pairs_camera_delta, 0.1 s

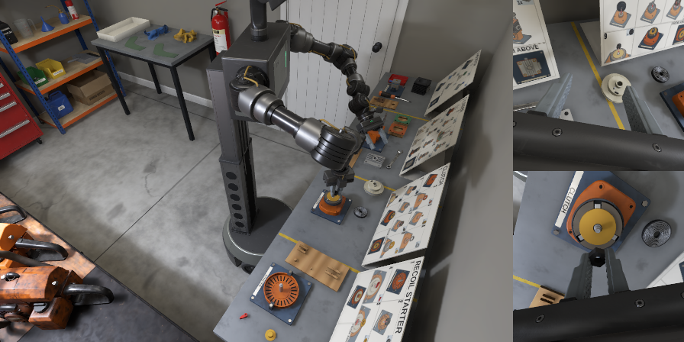R 329 90 1256, 6 71 70, 98 -17 9, 18. L 561 -124 1386, 40 91 -13, -89 35 -27, 66. Base. Camera 1100, -6 -70 -71

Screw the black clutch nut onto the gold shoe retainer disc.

R: position x=+4 y=-7 z=+25 rotation rx=+0.3 ry=-2.1 rz=-1.7 grip=-18 | L: position x=+0 y=+0 z=+0 | base forward=+0 left=+0 turn_left=+0.0
